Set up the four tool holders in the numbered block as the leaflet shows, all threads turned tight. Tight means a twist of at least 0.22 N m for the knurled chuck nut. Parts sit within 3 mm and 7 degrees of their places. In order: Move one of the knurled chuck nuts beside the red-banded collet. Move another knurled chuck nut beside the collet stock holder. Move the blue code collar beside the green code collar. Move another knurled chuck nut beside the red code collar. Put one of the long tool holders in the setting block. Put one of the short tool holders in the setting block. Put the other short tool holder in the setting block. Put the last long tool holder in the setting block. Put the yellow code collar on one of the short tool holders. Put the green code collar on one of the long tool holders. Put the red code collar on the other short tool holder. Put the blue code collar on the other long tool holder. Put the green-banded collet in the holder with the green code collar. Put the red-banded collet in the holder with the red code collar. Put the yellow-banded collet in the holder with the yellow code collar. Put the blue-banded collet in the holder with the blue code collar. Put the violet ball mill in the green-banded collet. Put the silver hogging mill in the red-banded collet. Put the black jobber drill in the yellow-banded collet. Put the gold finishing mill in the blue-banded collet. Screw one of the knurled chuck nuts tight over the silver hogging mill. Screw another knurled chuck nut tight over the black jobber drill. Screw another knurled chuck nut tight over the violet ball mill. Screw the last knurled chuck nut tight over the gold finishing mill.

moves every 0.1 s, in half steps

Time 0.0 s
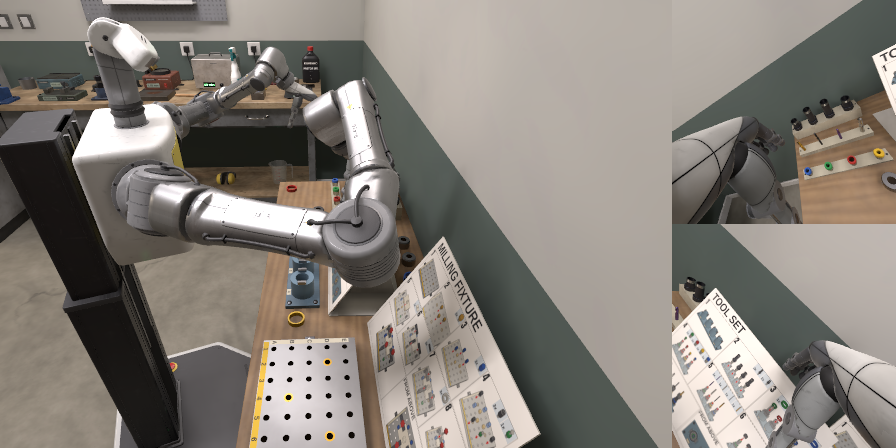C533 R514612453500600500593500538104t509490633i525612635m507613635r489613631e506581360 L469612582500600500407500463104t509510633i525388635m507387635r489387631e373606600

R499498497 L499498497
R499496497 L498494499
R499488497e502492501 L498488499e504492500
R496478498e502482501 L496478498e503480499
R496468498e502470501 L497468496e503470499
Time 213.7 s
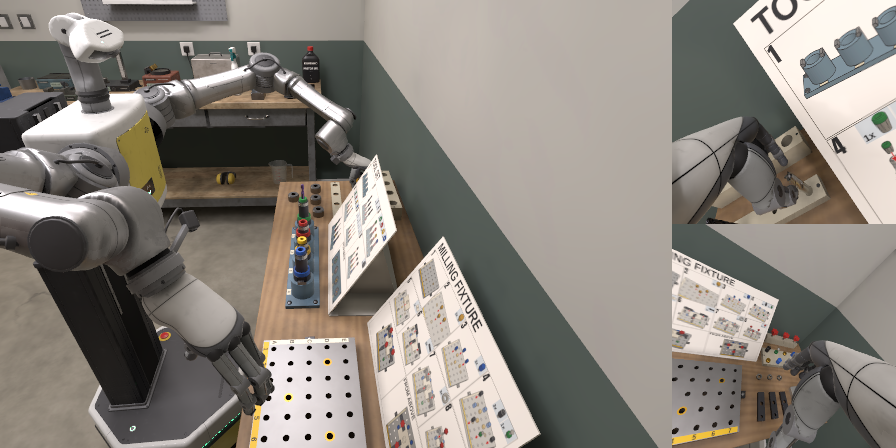C533 R461611329500600500587500450104t509490633i525612635m507613635r489613631e355536336 L520660544505600501401505488018t515473634i517426636m507453580r489457571e433572592

L498524502t501496500i500506500
L496512501i500506500
Lt500497500i500506500
Lt500497500i500506500
Lt501496500i501506500
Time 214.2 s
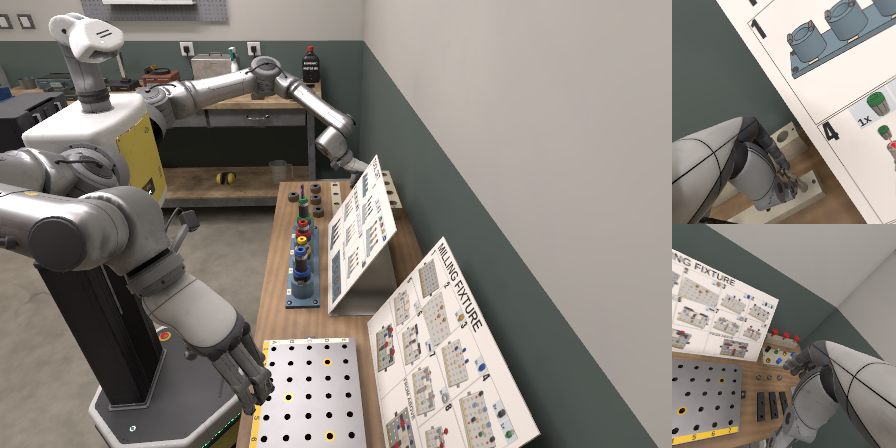C533 R461611329500600500587500450104t509490633i525612635m507613635r489613631e355536336 L520664544505600501401505488007t516468634i517436636m507453580r489457571e433575592

Lt501496500i501506500
Lt501496500i501507499
Lt500496499i501506498m500500499
Lt501490497i502510496m500500497r500500497
L498500502t501485495i502514494m500500496
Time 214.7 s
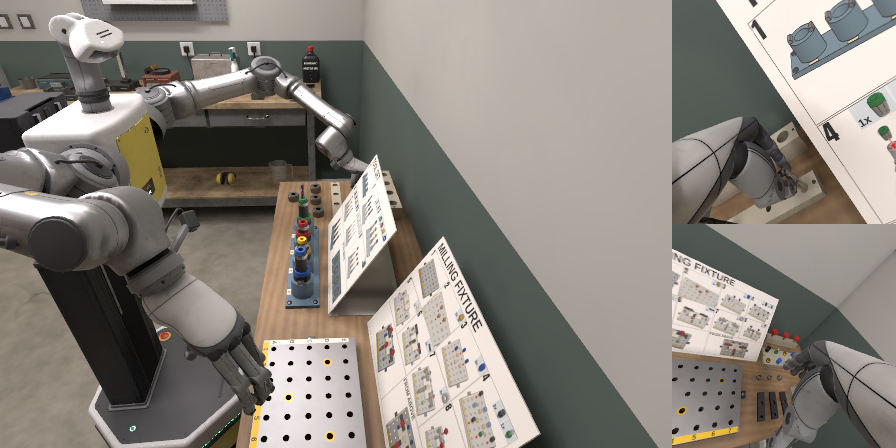C533 R461611329500600500587500450104t509490633i525612635m507613635r489613631e355536336 L520664544505600501401505488003t516466634i518440636m507453579r489457571e433574592

Lt501485495r500500497
Lt501485496i502515495m500500497r500500497
Lt501485496m500500497r500500497
Lt501485496m500500497r500500497
Lt501485495m500500497r500499497
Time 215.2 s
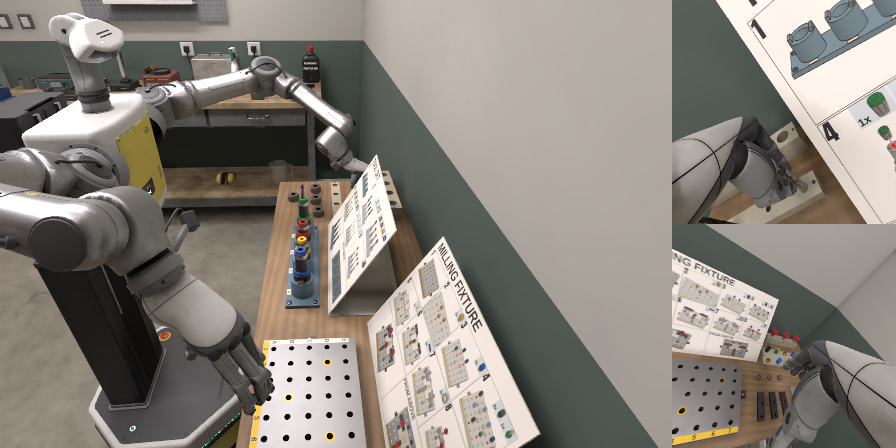C533 R461611329500600500587500450104t509490633i525612635m507613635r489613631e355536336 L520664544505600501401505488002t516465634i517440636m507452574r489456565e433575592

L497500504t502485495m500500497r500499497
Lt502485495m500500497r500499497
Lt501486495m500500497
L498484502t501486495m500500497r500499498
L498458502t501485495m500499497
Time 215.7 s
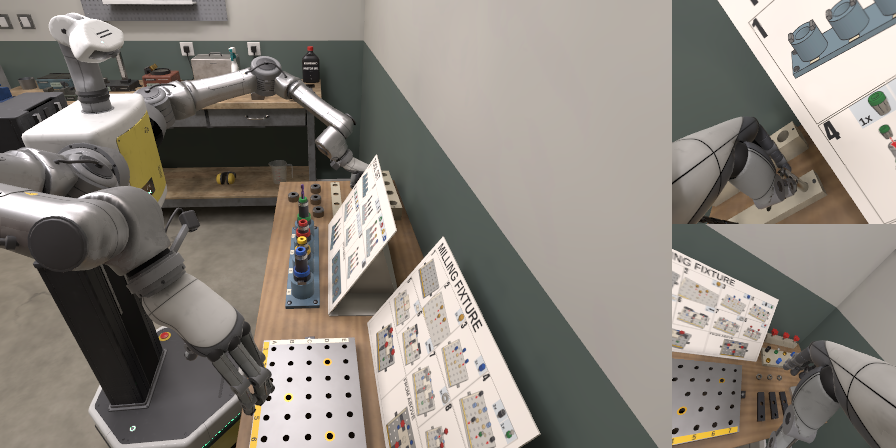C533 R461611329500600500587500450104t509490633i525612635m507613635r489613631e355536336 L520664544505600500401505488003t516465634i517441636m507452569r489455561e433574592

L496430499t502485496r500498499
L490414500t502484496
L475412493t502485496
L454420484t502485495
L435434468t502485495
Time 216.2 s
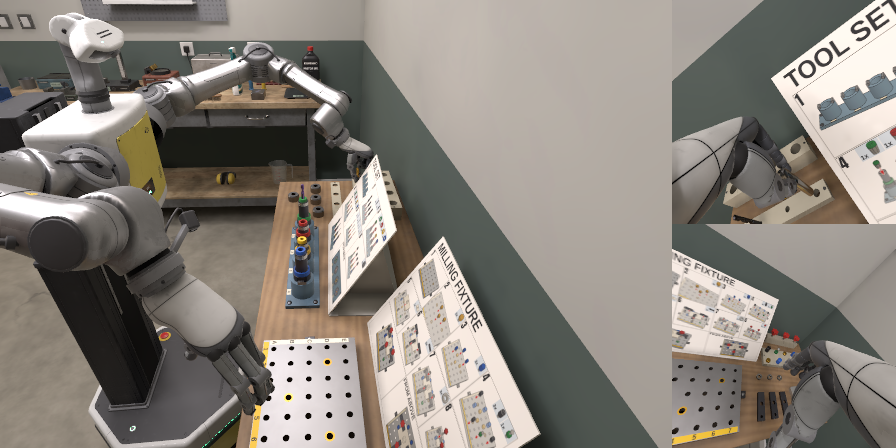C533 R461611329500600500587500450104t509490633i525612635m507613635r489613631e355536336 L515644542506600500401506488003t516465634i517441636m507451568r489453560e427563595

L423446454t502485495
L421454439t502485495
L423460430t502485496e501462484
L426468424t502485496e511464473
L429472420t502485496e518470465
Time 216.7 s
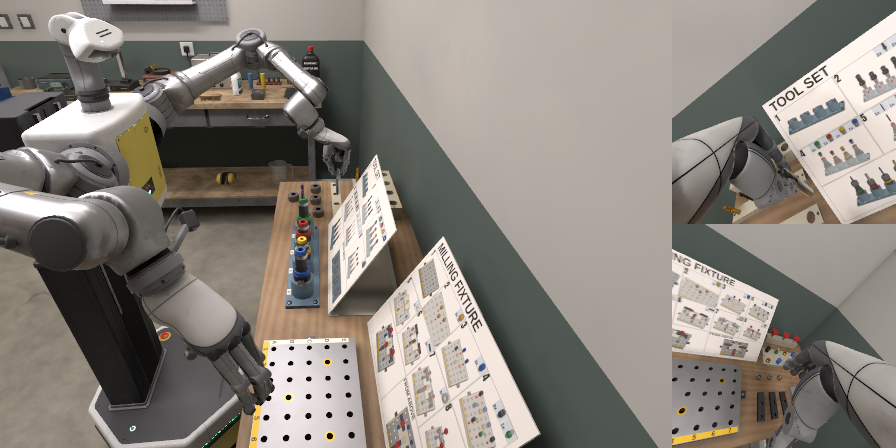C533 R461611329500600500587500450104t509490633i525612635m507613635r489613631e355536336 L496632527506600501401506488003t516465634i517441636m507451568r489453560e425553594

L432476415t502485495e526474456
L437478410t502485495e534476445
L441482406e540478436
L444486405e543484426
L448490405e543484420
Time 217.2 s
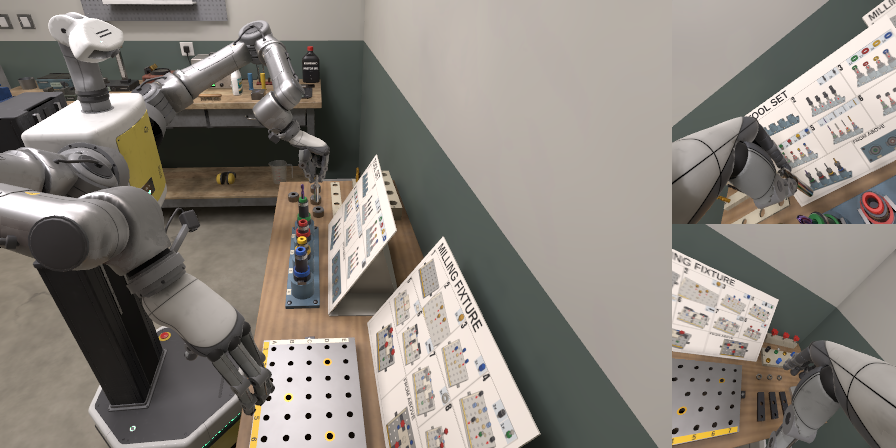C533 R461611329500600500587500450104t509490633i525612635m507613635r489613631e355536336 L480627503506600501401506488003t516465634i517441636m507451568r489453560e433546579

L453496408e542490414
L463506424e536498423
L475518447
L485518471
hold
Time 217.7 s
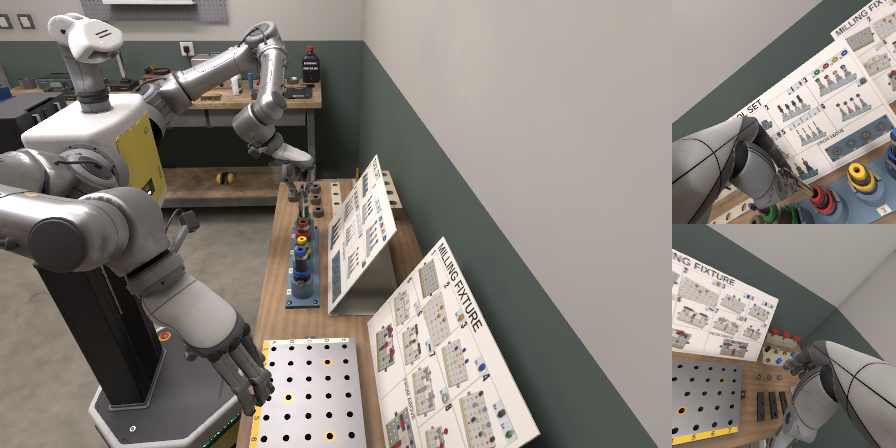C533 R461611329500600500587500450104t509490633i525612635m507613635r489613631e355536336 L472630486505600501401506488003t516465634i517441636m507451568r489453560e441546562

hold
hold
hold
L502502500
L504508501
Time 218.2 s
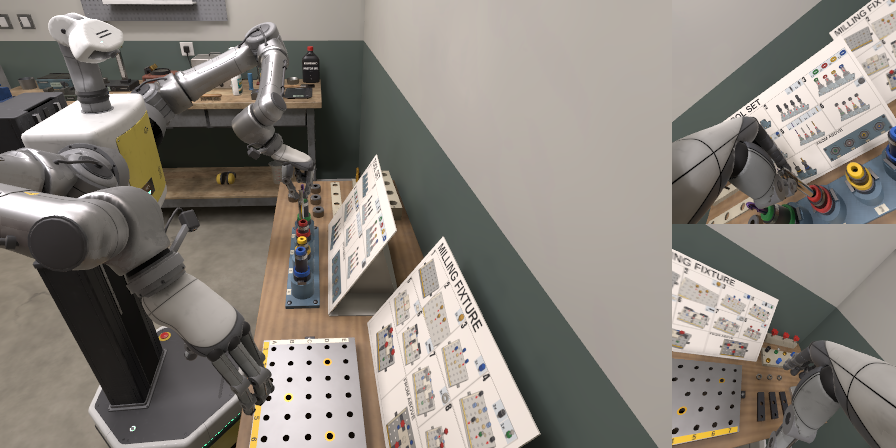C533 R461611329500600500587500450104t509490633i525612635m507613635r489613631e355536336 L472630485505600501401505488003t516465634i517441636m507451568r489453560e442546562

L502510502
L500510502
L498510502
L498510502
hold
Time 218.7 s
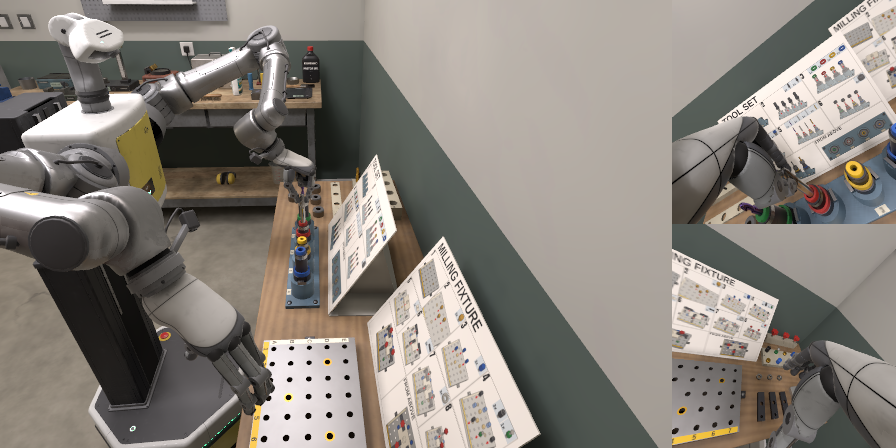C533 R461611329500600500587500450104t509490633i525612635m507613635r489613631e355536336 L472634485505600501401505488003t516465634i517441636m507451568r489453560e443548561

hold
hold
L495510503
L493524503
L494530501
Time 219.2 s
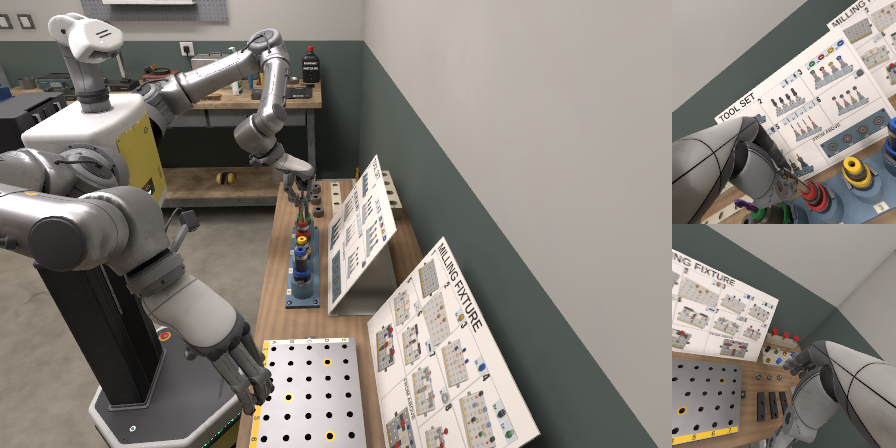C533 R461611329500600500587500450104t509490633i525612635m507613635r489613631e355536336 L472637485505600501401505488003t516465634i517441636m507451568r489453560e443550561

L496528501
L498520502
L498512502
L498506502
hold
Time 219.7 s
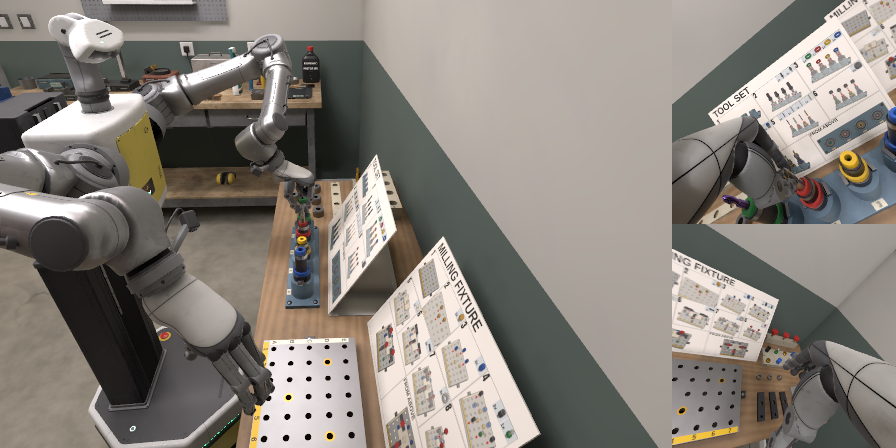C533 R461611329500600500587500450104t509490633i525612635m507613635r489613631e355536336 L472642485505600501401505488003t516465634i517441636m507451568r489453560e445553560

hold
L498498502498498500500t502489497i502511496
Lt501496499i501504499
L498498502500498500500t500501500i500499500
hold
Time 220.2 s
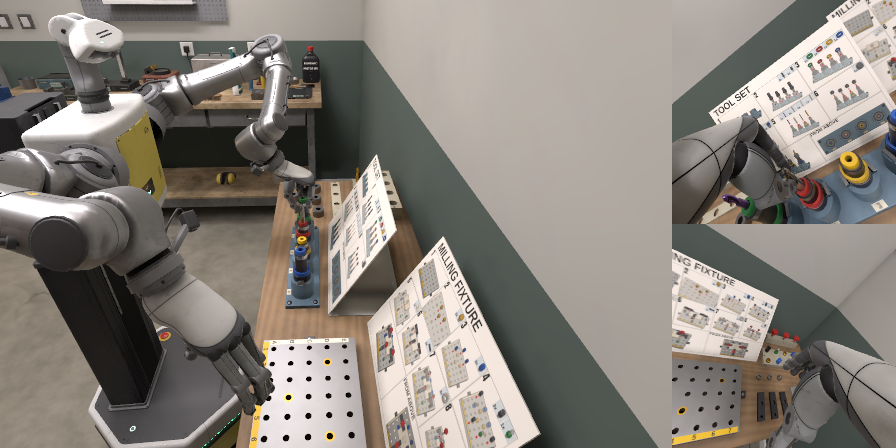C533 R461611329500600500587500450104t509490633i525612635m507613635r489613631e355536336 L472642485505600500401505487005t516466634i518440636m507451568r489453560e445554560

Li500499500
Lt500501500
L498494502t499503500i499497500
L497488504t499507500i499491499m500501503r500501503
L496470501t499509500i499487499m500501505r500503506
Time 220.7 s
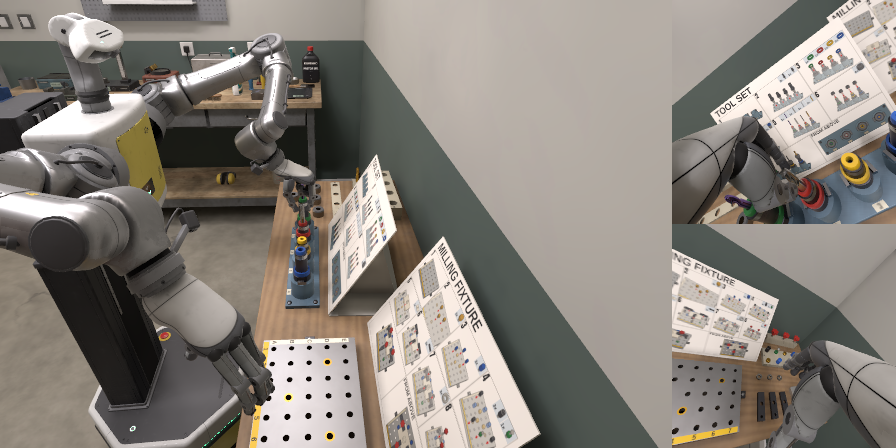C533 R461611329500600500587500450104t509490633i525612635m507613635r489613631e355536336 L472640486505600500401505487013t515472634i517434636m507452569r489454562e445553560

L497452504t499506500m500501508r500503507
L504444513t500502500m500500505r500502507
L514450527t500499500m500499504
L527464552t501498500m500500502r500500503
L542480574t501497500i500501500m500500502
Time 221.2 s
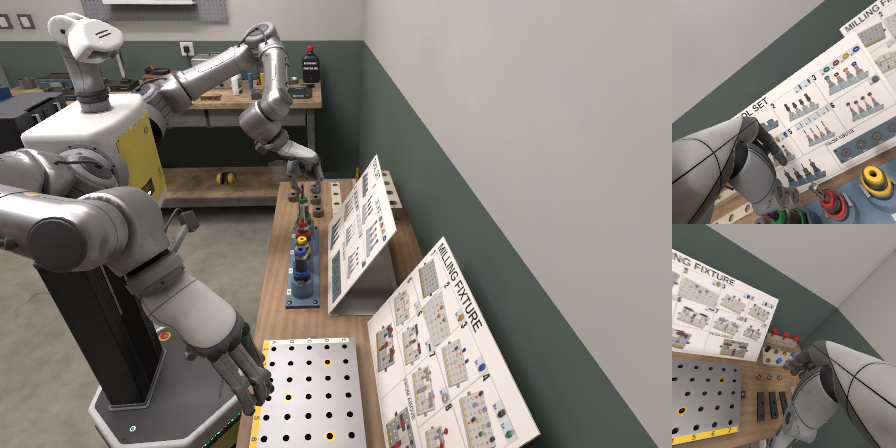C533 R461611329500600500587500450104t509490633i525612635m507613635r489613631e355536336 L475629491505600501401505487020t514475634i516425635m507452576r489457570e439547568

L547496592500498500500m500500502r500500501
L550506598t500499500m500500502e463510573
L548514598500498498500m500500502
L548516598m500500502
L546518597m500500502
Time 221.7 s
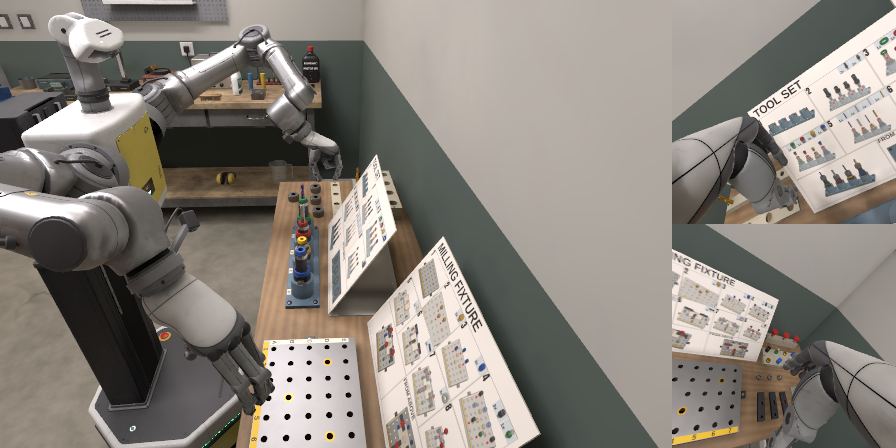C533 R461611329500600500587500450104t509490633i525612635m507613635r489613631e355536336 L490632517505600501401506486017t515473634i517426635m507453579r489457571e430550587

L543520599
L543520599500498498500
L543520601
L541522601
L539522598500498498500e474520532
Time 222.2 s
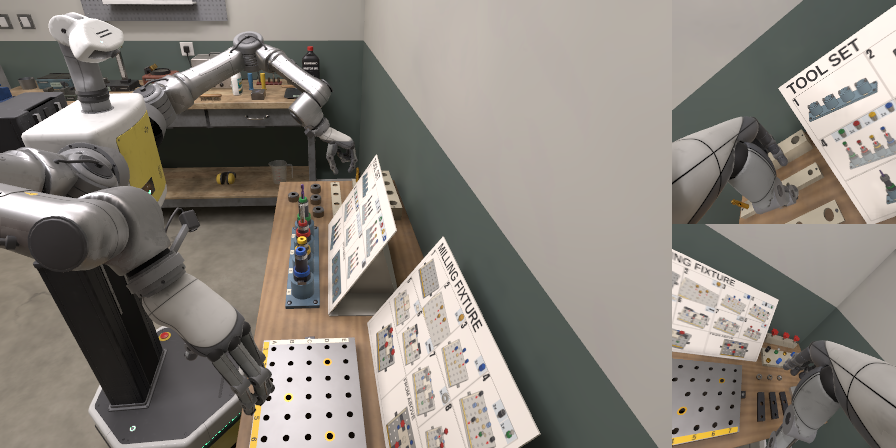C533 R461611329500600500587500450104t509490633i525612635m507613635r489613631e355536336 L502638543506600501401506485017t515473634i517426635m507453580r489457571e421557600

L539522598e479518525
L539522600e482522523
L539524600498498498500e484526522
L537526600
L535528598
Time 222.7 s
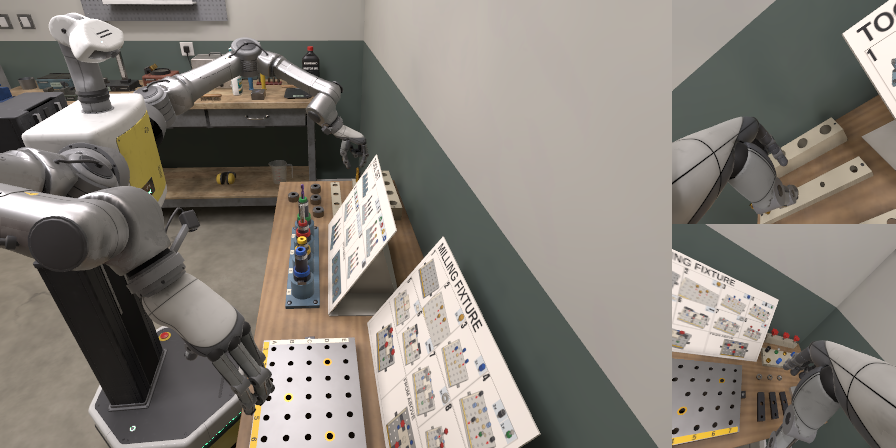C533 R461611330500600500587500450104t509490633i525612635m507613635r489613631e355536336 L513644569506600500402506483017t515473634i517426635m507453580r489457571e416562606

L530532593500498498500
L522534571
L514532545
L506520521
hold
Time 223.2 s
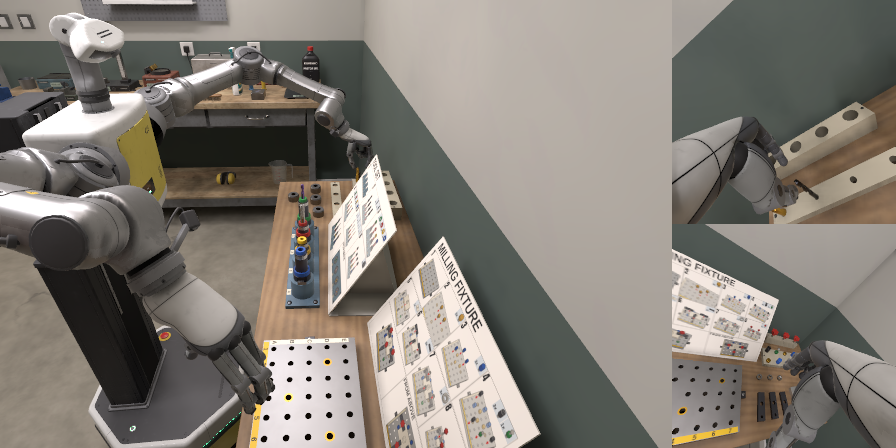C533 R461611330500600500587500450104t509490633i525612635m507613635r489613631e355536336 L518652582507600500402507483017t515473634i517426635m507453580r489457571e415569608

hold
hold
hold
L498518502t500498500i499501500
L498536500t501495500i500504500
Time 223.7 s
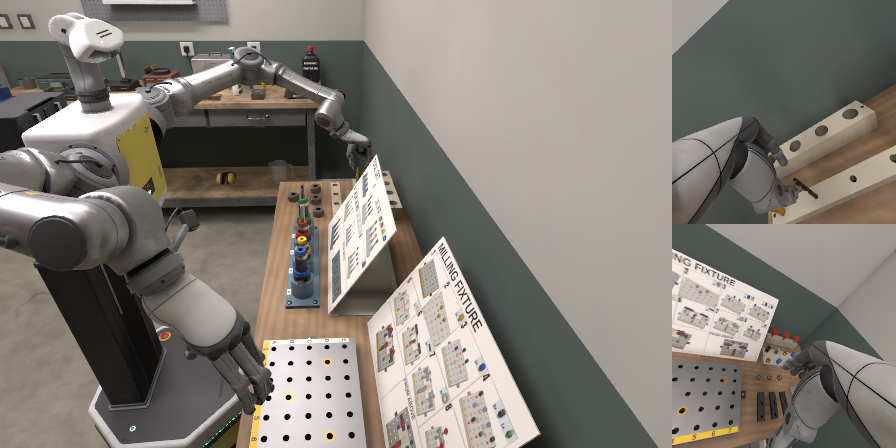C533 R461611330500600500587500450104t509490633i525612635m507613635r489613631e355536336 L518654582507600501402507482016t515472634i516426635m507453580r489457571e415570608

L496544499i500505500
L498538500t501495500i500505500
L496526499t501496500i500505500
L498510500t500496500i500505500
L498502500t501496500i501505500
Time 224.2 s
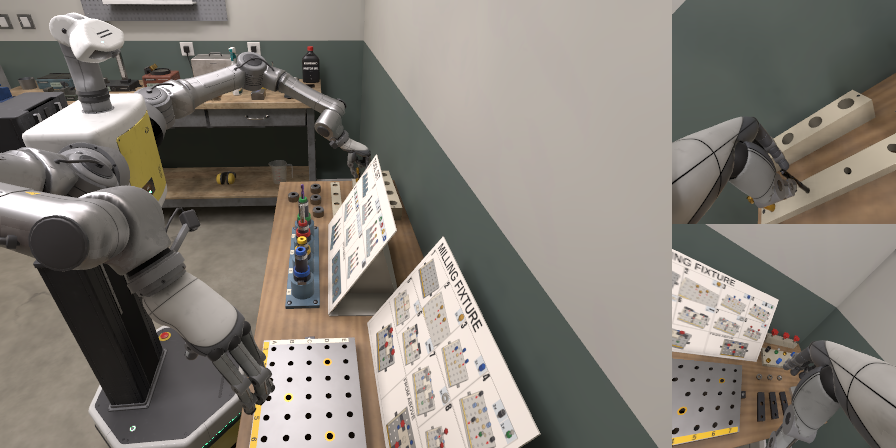C533 R461611330500600500587500450104t509490633i525612635m507613635r489613631e355536336 L518661582507600501402507483005t516465634i517434636m507453580r489457571e417574607

Lt501496500i501505500
L498498502t501496500i501505500
Lt500496500i500505500
Lt500496500i500505500
Lt500499499i500502499
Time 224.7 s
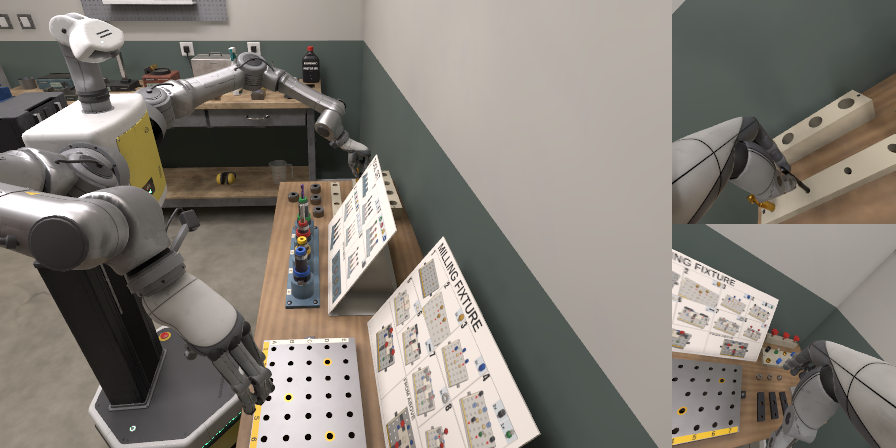C533 R461611330500600500587500450104t509490633i525612635m507613635r489613631e355536336 L518661582507600501402507483000t517461635i517439636m507453580r489457571e417574607

Lt500495498i501506498m500500499r500500499
Lt501490496i502510496m500500496r500500497
L498494500t501488496i502511496
L498470500t501489496m500500497r500500497
L496444499t501489497m500500497r500500497
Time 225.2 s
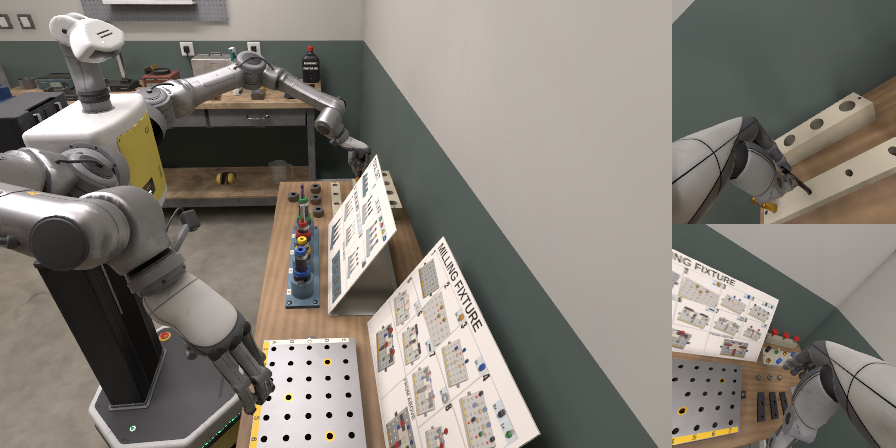C533 R461611330500600500587500450104t509490633i525612635m507613635r489613631e355536336 L518658582507600501402507482000t517460634i518441635m507453576r489457568e417573608

L494428497t501489497m500500497r500500497
L494426491500502500500t501489497m500500497r500500497e490464500
L486436467502504500500t501489496m500500497r500499497
L476450441500504500500t501489496m500500497r500499497
L466464417500506500500t501489496m500500497r500499497
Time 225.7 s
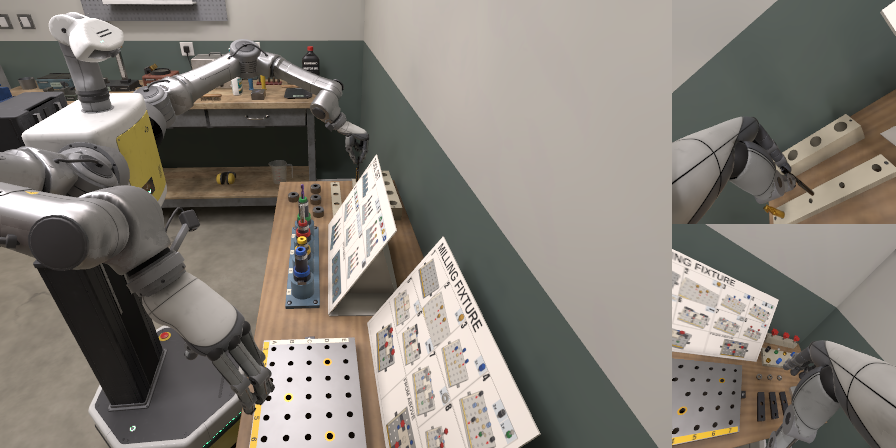C533 R461611330500600500587500450104t509490633i525612635m507613635r489613631e355536336 L515642573508600501401508485000t517460634i518441635m507452571r489456563e414564608

L462470406500506500500t501489497m500500497r500499498
L459476399500506502500t501489497m500500497
L459478399500506502500t501489497m500499498r500498499
L459482397500506502500t501489496e525478472
L461482398500506500500t501489496e530476467
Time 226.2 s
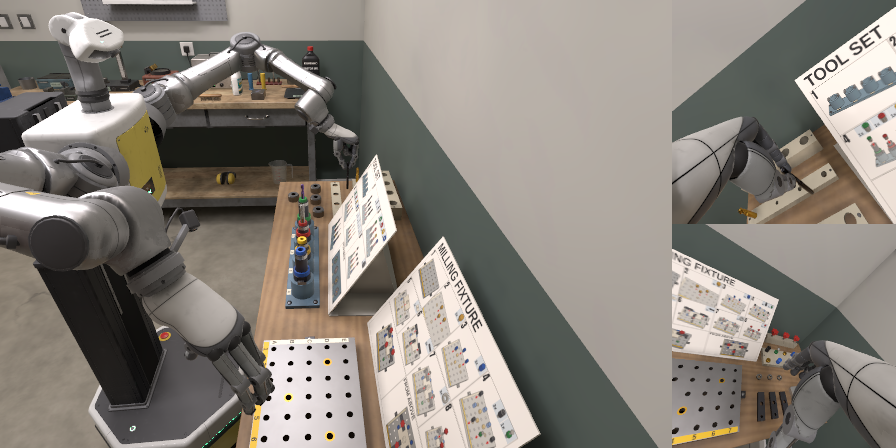C533 R461611330500600500587500450104t509490633i525612635m507613635r489613631e355536336 L504637547508600501401508490000t517460634i518441635m507451568r489453560e417557603

L461482400500508500500t501489496
L459480399500508502500t501489496
L459482399500506502500t501489496
L461482398500506502500t501489497
L461482398500506500500t501489497
